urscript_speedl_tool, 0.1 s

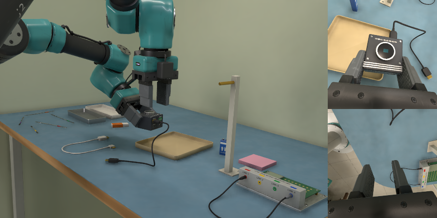R -15 175 867, 1 100 0, 81 0 59, 36. L -50 276 1102, 68 56 -47, -58 0 -82, 60. Camera 1173, 1 22 98, 100 -4 0

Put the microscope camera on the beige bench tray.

speedl(in_tool([-0.019, 0.003, -0.001, 0.00, 0.00, 0.00]), a=5) # right
rq_move(158) # right
speedl(in_tool([0.022, -0.127, 0.119, 0.53, 0.01, -0.37]), a=5) # left
rq_move(120) # left
